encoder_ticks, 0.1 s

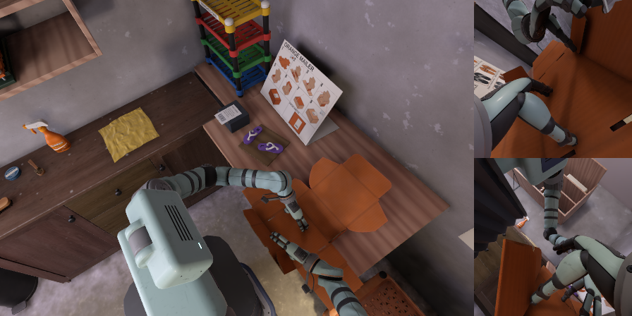R joints 70 50 -102 98 2 50 27, 337 -17 878, -18 69 -70, -18 68 71, 81, tips 10 -11 103, 18 89 104, 4 90 106. L joints 40 29 -39 93 91 -81 -16, 450 40 833, 1 -3 -100, -10 99 -4, 81, tips 13 11 102, 18 -89 104, 4 -89 105. Torso joints 269. Base. Camera 157 -247 1941, 20 51 -84, 84 -53 -12
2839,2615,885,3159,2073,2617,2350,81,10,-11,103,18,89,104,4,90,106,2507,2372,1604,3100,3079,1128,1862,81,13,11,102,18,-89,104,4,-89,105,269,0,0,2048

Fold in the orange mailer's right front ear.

2839,2617,889,3161,2078,2617,2353,81,16,-7,105,18,87,105,4,88,106,2500,2368,1601,3087,3066,1134,1856,73,14,5,104,18,-89,104,3,-74,107,268,0,0,2048
